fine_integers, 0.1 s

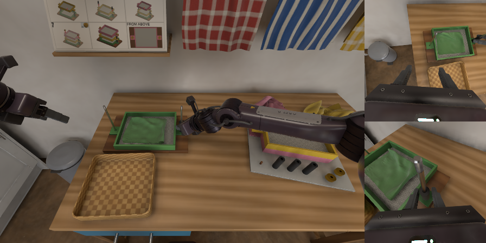R 603 3 67, 54 46 -71, 65 -76 0, 32. L 466 384 254, 42 -17 -89, -23 -97 8, 69. Base. Head 0 47. Camera 135 2 595, 68 0 -73, 0 -100 0
60266,324,6741,-25203,-9237,-10396,3199,46614,38441,25421,29193,-3094,6722,6878,0,0,0,-7,8198

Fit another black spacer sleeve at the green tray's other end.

60180,217,6924,-25216,-9244,-10375,3199,46629,38441,25413,29197,-3097,6726,6878,-5,-16,4,-5,8202
